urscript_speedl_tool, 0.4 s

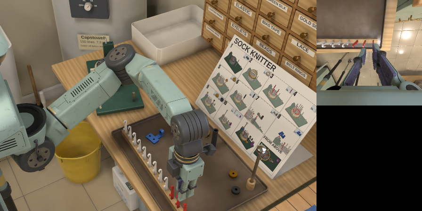R 80 879 615, 0 100 1, 49 1 -87, 17. Base. Camera 1016, 1 68 73, 100 -2 0

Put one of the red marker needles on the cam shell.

speedl(in_tool([-0.001, 0.032, 0.038, 0.00, 0.00, -0.02]), a=5)
rq_move(220)
set_base([0.000, 0.000, 0.000])
